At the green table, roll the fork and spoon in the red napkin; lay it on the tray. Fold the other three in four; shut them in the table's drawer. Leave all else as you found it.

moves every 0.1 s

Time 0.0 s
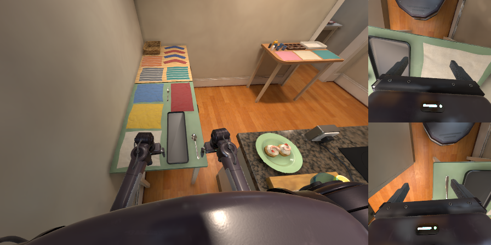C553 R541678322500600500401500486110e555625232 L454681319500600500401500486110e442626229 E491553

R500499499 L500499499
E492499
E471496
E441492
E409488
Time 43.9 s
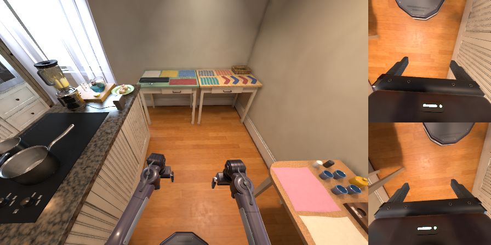C543 R554681312500600500400500501110e555629222 L468684323500600500400500501110e442630236 E500543

B550501500
B551501500
B552501500
B554501500
B555501500
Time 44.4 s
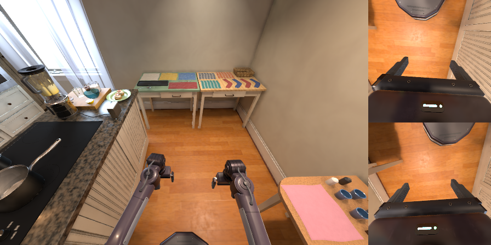C543 R554681313500600500400500501110e555629222 L468684323500600500400500501110e442630236 E500543

B556501500
B557501500
B557501500
B558501500
B559501499
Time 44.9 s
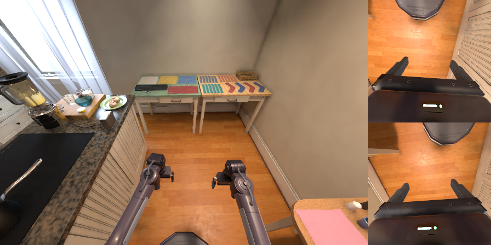C543 R554681312500600500400500501110e555629222 L468684323500600500400500501110e442630236 E500543

B559501499
B559501500
B559501500
B560501500
B560501500
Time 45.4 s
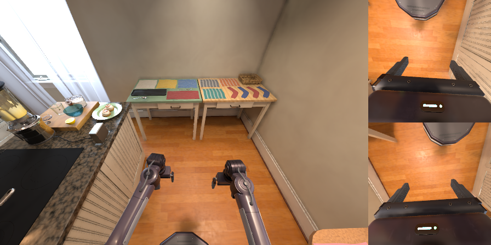C543 R554681312500600500400500501110e555629222 L468684323500600500400500501110e442630236 E500543

B559501500
B558501500
B558501500
B558501500
B557501500
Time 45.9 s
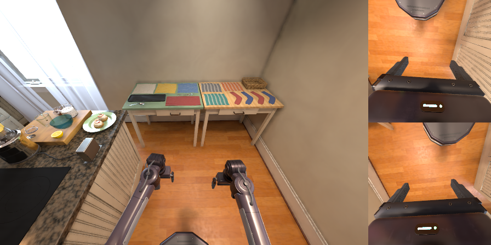C543 R554681312500600500400500501110e555629222 L468684322500600500400500501110e442630236 E500543

B556501499
B555500499
B554500500
B553501500
B552501500
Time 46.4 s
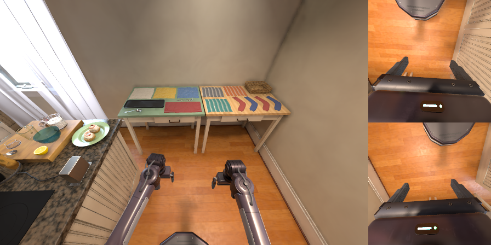C543 R554681312500600500400500501110e554629222 L467684322500600500400500501110e442630236 E500543

B550501500
B548501500
B547501500
B545501500
B543501500
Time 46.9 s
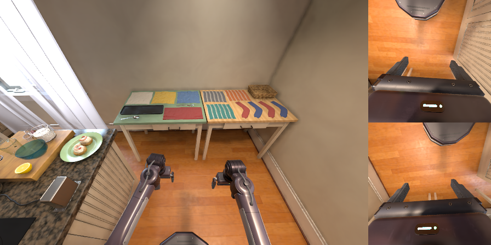C543 R554681312500600500400500501110e555629224 L468684322500600500400500501110e442630238 E500543

B541501500
B539501500
B537500500
B535500500
B532500500
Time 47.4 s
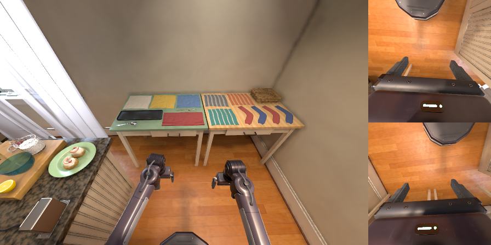C543 R554681312500600500400500501110e555629221 L468684322500600500400500501110e442630235 E500543

B530501499
B528501499
B525501500
B523500501
B520500500
